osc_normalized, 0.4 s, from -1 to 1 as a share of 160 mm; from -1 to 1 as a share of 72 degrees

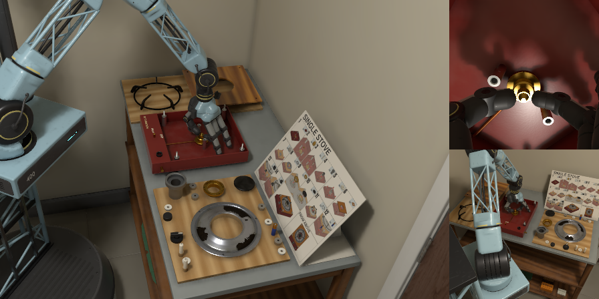R 473 510 42, 0 0 -100, 97 -24 0, 19, tips 0 -23 157, 30 104 173, 0 20 160, -30 103 173. Base. Camera 999 -851 1247, -23 72 -65, 93 37 8

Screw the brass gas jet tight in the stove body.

[-0.001, 0.011, 0.007, 0.001, -0.006, 0.454, 0.71, 0.000, 0.000, 0.000, 0.000, 0.107, -0.076, 0.000, 0.000, 0.000, 0.000, 0.102, -0.077, 0.000, 0.000, 0.000]
